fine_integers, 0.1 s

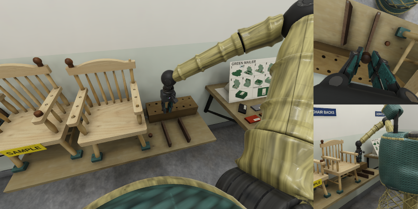R 613 -321 217, 1 -1 -100, 17 99 0, 26. Base. Head -24 43. Camera 126 -34 778, 67 -29 -68, -40 -92 0
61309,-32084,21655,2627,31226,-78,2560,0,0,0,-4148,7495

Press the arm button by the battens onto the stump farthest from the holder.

60838,-29512,26220,2634,31311,-26,12,-7,0,-4,-4133,7494
